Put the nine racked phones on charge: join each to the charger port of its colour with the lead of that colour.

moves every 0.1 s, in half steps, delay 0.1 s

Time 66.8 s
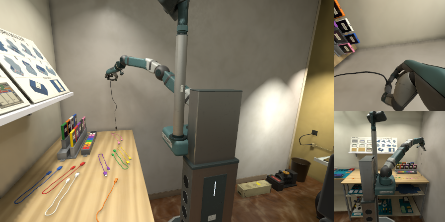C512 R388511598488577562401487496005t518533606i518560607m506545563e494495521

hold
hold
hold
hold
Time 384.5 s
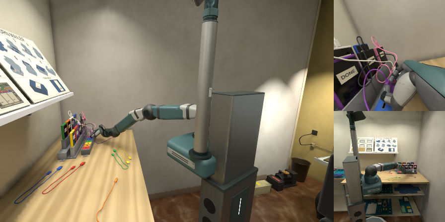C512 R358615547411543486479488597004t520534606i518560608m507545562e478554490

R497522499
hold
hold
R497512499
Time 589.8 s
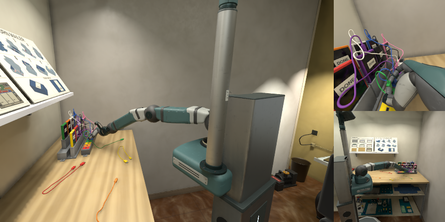C512 R363611528418555484479498598004t514532607i518559608m507545563e484550468

hold
hold
hold
hold
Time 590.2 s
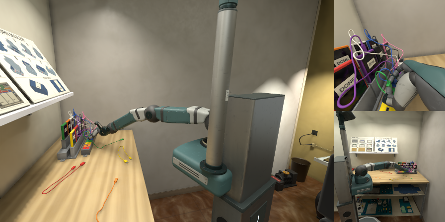C512 R363611528418555484479498598004t514532607i518559608m507545563e484550468

hold
hold
hold
hold
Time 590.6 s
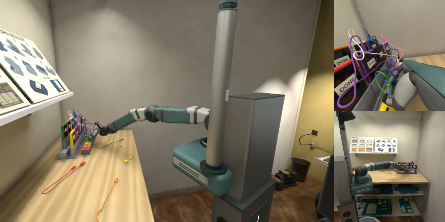C512 R363611528418555484479498598004t514532607i518559608m507545563e484550468

hold
hold
R499504498498500501500
R499506498
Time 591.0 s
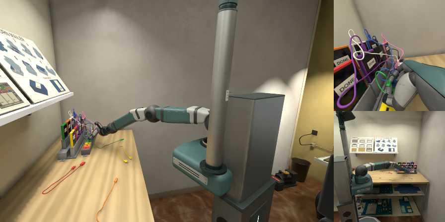C512 R363611528418555484479498598004t514532607i518559608m507545563e484551468

R500506500
Rt501508496i502490494
R502502499
R500504500
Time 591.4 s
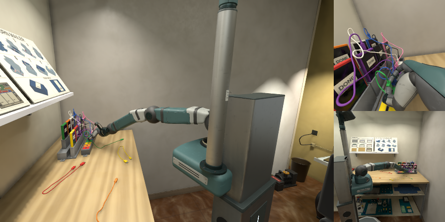C512 R363612528418555484479498598004t514532607i518559608m507545563e484552467

R500506500
R500508500
R500508500
R500508500
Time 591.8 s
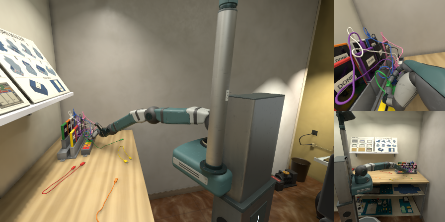C512 R363613528418555484479498598004t514532607i518559608m507545563e484553467

R497510499498500501500
R497512499
hold
hold
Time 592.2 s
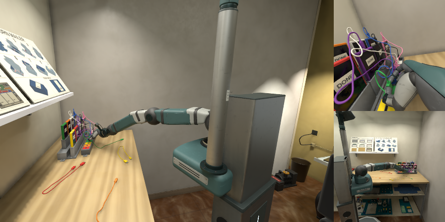C512 R363613528417554484480498598004t515532607i518559608m507545563e484554467

hold
R497512499t501512493i503486491
R497516497t501515492i503484490
R497516497
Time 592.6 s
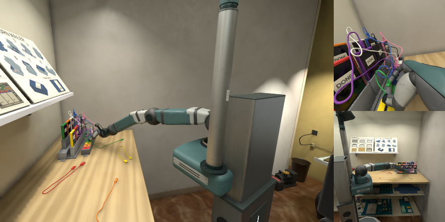C512 R363613528417554484480498598004t515532607i519559608m507545563e484555467

R495518498t501515491
R494516496
R496516495
R494514496
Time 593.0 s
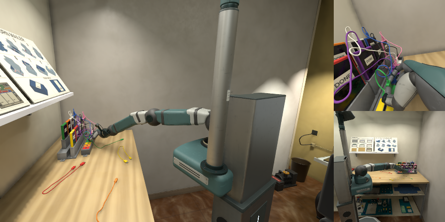C512 R364614528417554484480498598004t516532607i520558607m507545563e484555468

R493514498
R492514496
R490514495
R492514494
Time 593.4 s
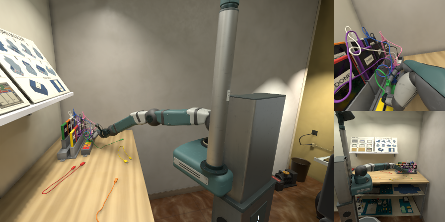C512 R364614528417554484480498598004t516532607i520558607m507545563e484556467

Rt503516491i501486492
hold
hold
hold
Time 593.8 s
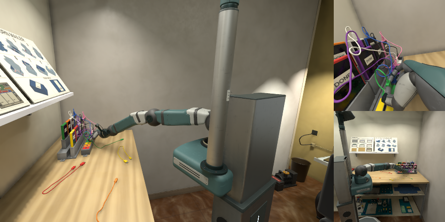C512 R364614528417554484480498598004t516532607i520558608m507545563e484556468

hold
hold
R492516494t503521487i502482488
R492520494t504522486i503481487
R492524494
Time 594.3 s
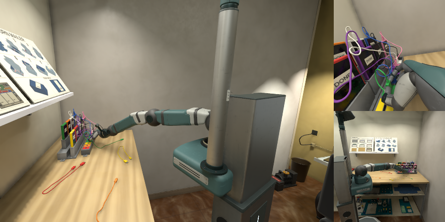C512 R364614528417554484480498598004t516532607i520558608m507545563e484557468

R492526494
hold
hold
hold
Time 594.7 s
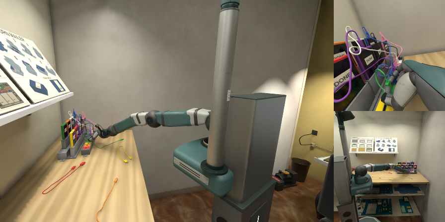C512 R363614528417554484480497598005t518532607i519558608m507545563e485558467

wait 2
R494528494t503524485i504479486
R493532492t503524484i505479485
R493536492
R493538492
R495538491
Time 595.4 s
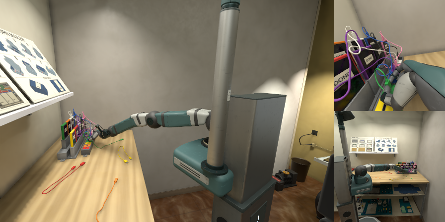C512 R364615528417553484480497598004t519532607i519558608m507545563e485560467

hold
hold
R493528492
R492528490
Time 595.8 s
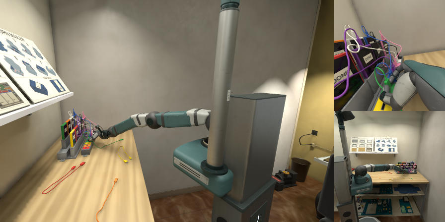C512 R364616528417553484480497598004t521532607i518558608m507545563e485560467

hold
hold
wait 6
R496516495
R499504498t500523486i505480487
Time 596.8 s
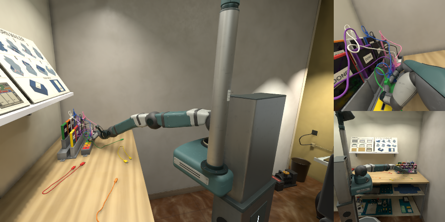C512 R364616528417553484480497598004t521532607i518558608m507545563e485560467

R502502499t498517490i503485491m500500502
Rt498507496i501497497m500498507
R501502497500500500500t497498500i500506499m500499507
R502502499t497496501i499507500m500500506
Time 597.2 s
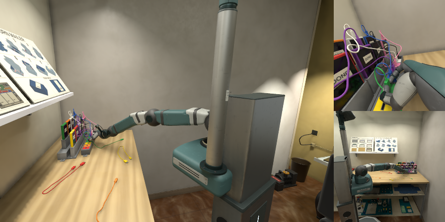C512 R364616528418554484480498598004t521532607i519558608m507544565e484556468

R502502499t497495501i499507500m500500506
Rt498497499i499504500
Ri499501500
Rt500501499i500499500
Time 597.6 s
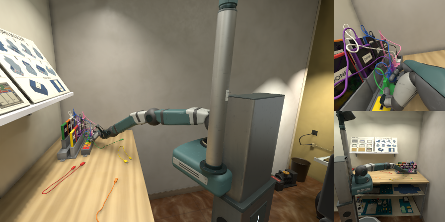C512 R364616528418554484480498598012t517528607i517566607m507543574e484555468

hold
hold
R500488500
R500474500
R500470500
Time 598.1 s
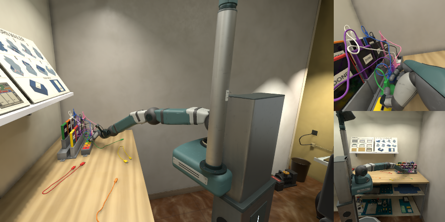C512 R364613528418554484480498598010t517529607i518565608m507543574e484552468

R497476499
R495488498
R493498498
hold
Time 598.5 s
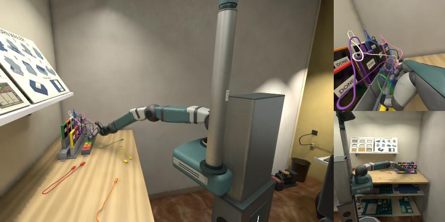C512 R364610528418554484480498598010t517529607i518565608m507543574e484549468

R499502498500500500500
hold
R500500500t500504500i500495500
hold
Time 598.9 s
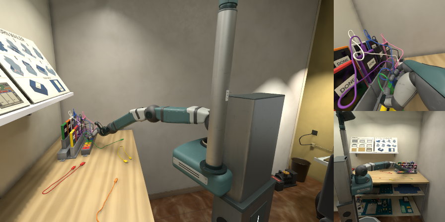C512 R363610528418554484480498598009t517529607i518564608m507543574e484551468

Rt500504500
Ri500495500
Rt500502500i500495500
Rt500498500
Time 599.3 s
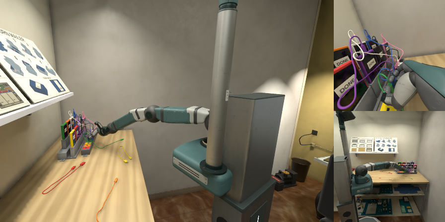C512 R363610528418554484480498598002t517534607i518558608m507543574e484551468

Rt500496500i500495500
Ri500495500
Rt500498500i500495500
Ri501495499
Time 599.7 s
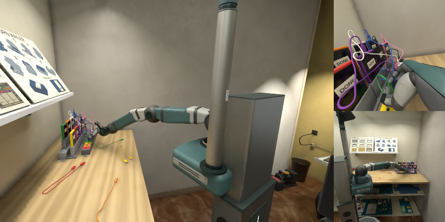C512 R363610528418554484480498598003t517530607i519553608m507543574e484551468

Ri501495499
Rt500502499i500498499
Rt501510496i501492495m500500498
Rt502518491i503486489m500500497
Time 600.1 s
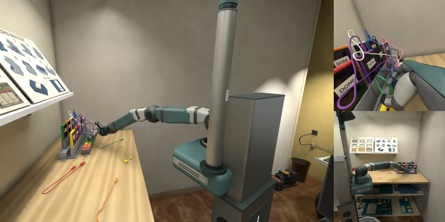C512 R363610528418554484480498598000t517531606i520550608m507543574e484551468

Rt502520490i503484487m500500497
Rt502520489i502484487m500500497
Rt503520488i504483487m500500497
R501502502t503521488m500500497
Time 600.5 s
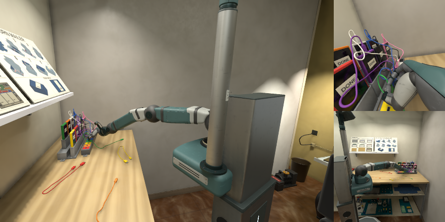C512 R363610527418554484479499598000t517535606i520547606m507543570e484550467

R501506502m500500497
R501514502t503521487i504484486m500500497
R501520504m500500497
R500526506m500500497
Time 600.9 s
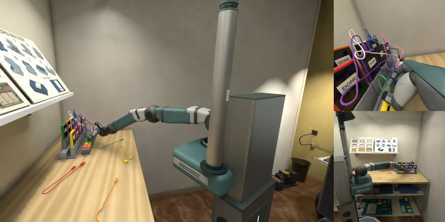C512 R363611527418554483479498598000t518535607i520545605m507543567e484551467

R502532506i503486488
R502540506i503486489m500501498
R503542503
hold
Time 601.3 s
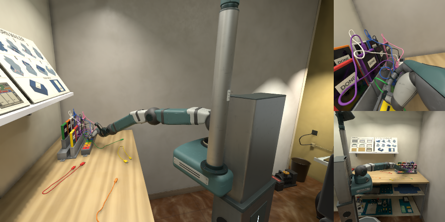C512 R363611527417553484479497598000t519536606i521544604m507544564e484554467

Rm500501499
hold
hold
hold
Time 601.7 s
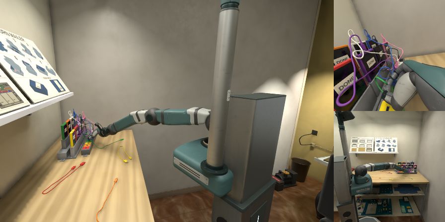C512 R363612528417553484480497598000t519536606i521544604m507545563e484555467

hold
R501544497
R501546497
R501550497
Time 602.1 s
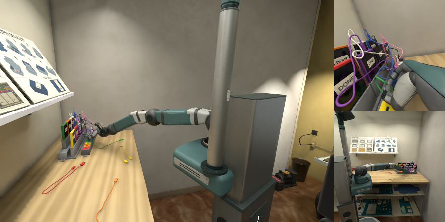C512 R363612528417553484480497598000t519536605i521544604m507545563e484556467

R501554497
R503554497
Rt501520489
hold
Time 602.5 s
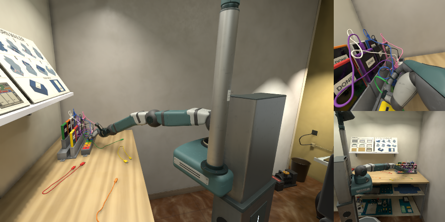C512 R363612528417553484480497598000t520536605i521545604m507545563e484557467

hold
R502534495
R501518496
R499504498
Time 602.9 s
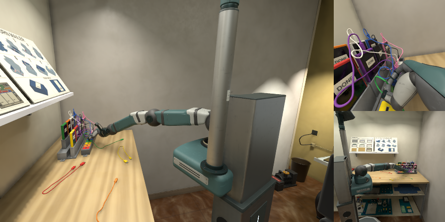C512 R363612528417554484480498598000t519536605i520545604m507545563e484555467

R502496499i503487490
R500494500t501514493i502493494m500500502
Rt499503499i499507500m499499504
R502496499t499494501i497517502m499497508
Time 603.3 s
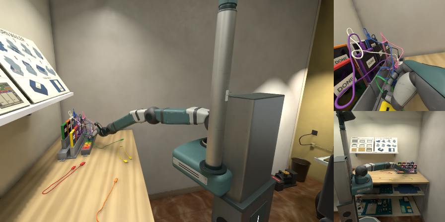C512 R363612528418555484480499598000t518537606i520548605m507545564e484553467

Rt499491502i497518503m499499509
Rt500489502i498515503
Rt500494500i499506501
Rt500499499i500501500m500500502
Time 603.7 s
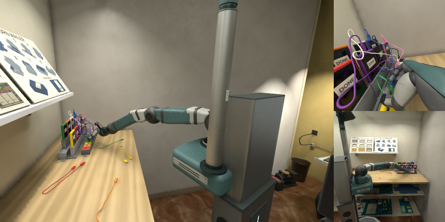C512 R363611528418554484480498598011t517528608i517565608m506543573e484552467

R503498501t500498499i500503500
R516484505500502500500
R535468509500504500500
R549458515501504497500
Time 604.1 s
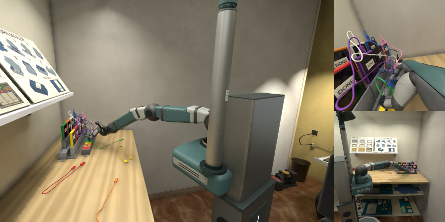C512 R366608529417554485481498598015t517526607i517569608m506543574e485543468

R555460525502504495500t500501499i500499499
R560470547504506492500t500504499i500496499m500500499
R563482565507506489500t500501500i500499500m500501500
R566492577508506487500t500505499i500496499m500500499
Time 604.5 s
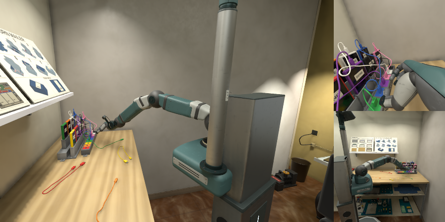C512 R379601539420559490485496599012t517528606i517567607m506543574e490529472

R568498580507506485500t500499500i500500501m500500501
R571496584509506484500t500503499i501496499m500500499
R575498582509506484500t500498501i500500501m500500501
R576498580507506483500
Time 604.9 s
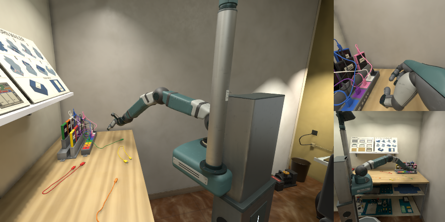C512 R395601556427568498489490599009t517530606i518564607m506543573e496526479

R579498577507506483500i499502500
R581498576507506483500t500499500
R582500573505506484500
R585500570505506484500
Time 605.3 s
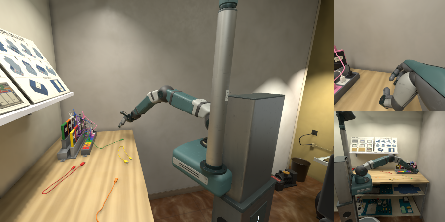C512 R412601573436576504491488599012t517528606i517566607m506543574e503524485

R587498568507504483500
R590496564505504484500
R592496564505504484500
R593498561503504484500
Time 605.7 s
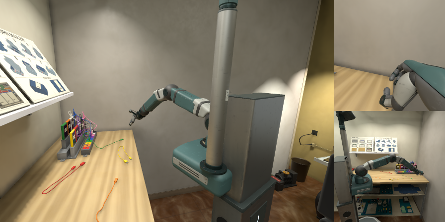C512 R431601587446584509493484599012t517528606i517566607m506543574e510522490

R593500557502504482500
R595498554502504482500
R597498554502504482500
R600498550500504483500
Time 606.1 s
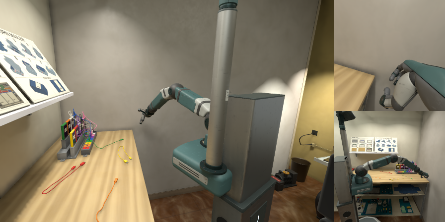C512 R449601597456589512493484598012t517528606i517566607m506543574e516522494

R600498546500504483500
R602498543500502483500
R603498541500502483500
R604498538499502484500
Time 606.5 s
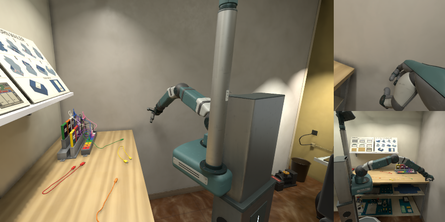C512 R474600608469594513493484599012t517528606i517566607m506543574e527521499

R605498534499502484500
R606498531499502484500
R607498529499502484500
R608500524497502484500
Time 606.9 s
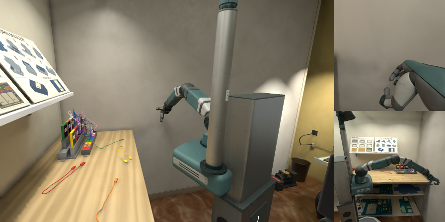C512 R494600614479597512493486599012t517528606i517566607m506543574e533521501

R609500522497502484500
R608498520497502484500
R611498515495500485500
R610500511495500485500
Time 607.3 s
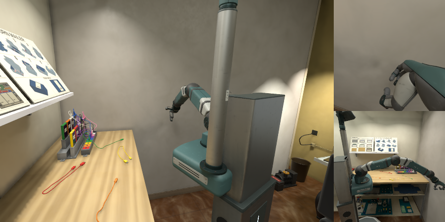C512 R517600619490599510493490599012t517528606i517566607m506543574e542521503

R611498509495500487500
R612498506495500487500
R611498502494500487500
R609500498494500487500
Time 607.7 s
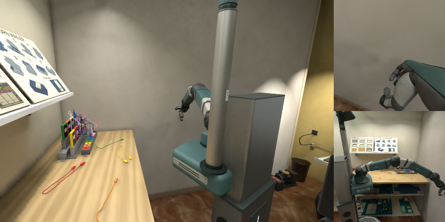C512 R544600620502600505492495600012t517528606i517566607m506543574e553521505

R606500495494500487500
R595500493494500489500
R574500494495500491500
R543500496
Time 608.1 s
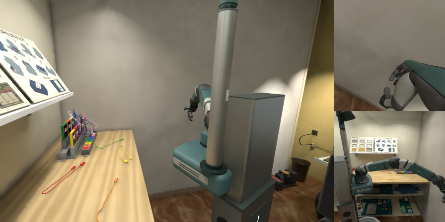C512 R562600619509600501492499600012t517528606i517566607m506543574e560521505

hold
hold
hold
B500500503
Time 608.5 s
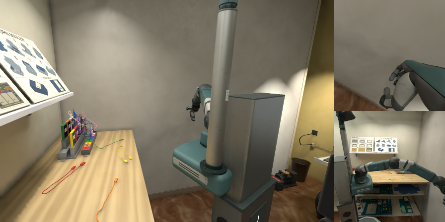C512 R566600618510599501492500600012t517528606i517566607m506543574e562521505

B500500511
B500500523
B500500535
R498498499499498498500 B500500545
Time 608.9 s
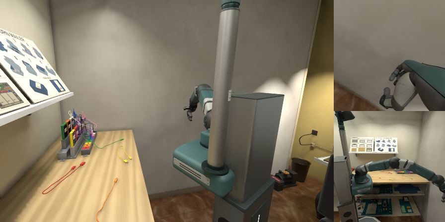C512 R553600618510599501486500599012t517528606i517566607m506543574e556521505

B500500554
R498500500500500500500 B500500562
R498500500 B500500569
B500500575
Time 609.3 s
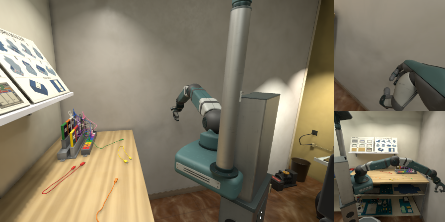C512 R521600613510599503470501595012t517528606i517566607m506543574e544522503

B500500578
R500500498 B500500579
B500500578
B500500575
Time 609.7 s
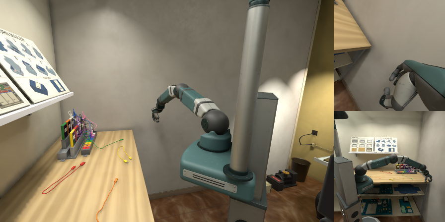C512 R475600597509599505449501586012t517528606i517566607m506543574e524521495

B500500571
B500500566
B500500558
R499500502 B500500549
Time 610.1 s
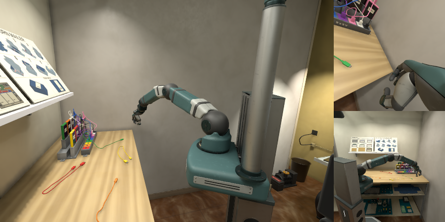C512 R439600574508599507432501573012t517528606i517566607m506543574e507521484

B500500539
R502500501 B500500527
B500500515
R503500503 B502500505
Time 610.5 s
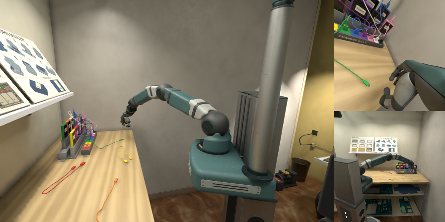C512 R423600560507599508425501566012t517528606i517566607m506543574e499522476

R501500503 B509500500
B515500499
B514500500
hold
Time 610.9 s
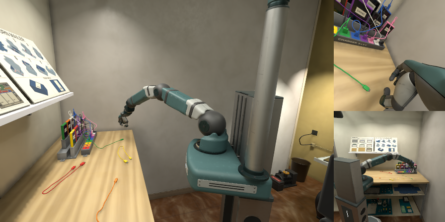C512 R417600561508599508424501565012t517528606i517566607m506543574e494522477

hold
hold
hold
hold
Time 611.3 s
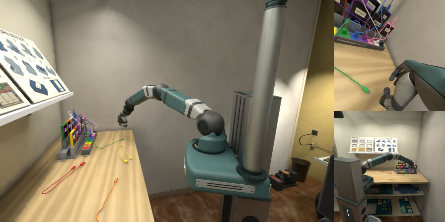C512 R418600561507599508424501565012t517528606i517566607m506543574e494522477

hold
R507524490502498501500
R512550479504498502500
R514566476504498502500
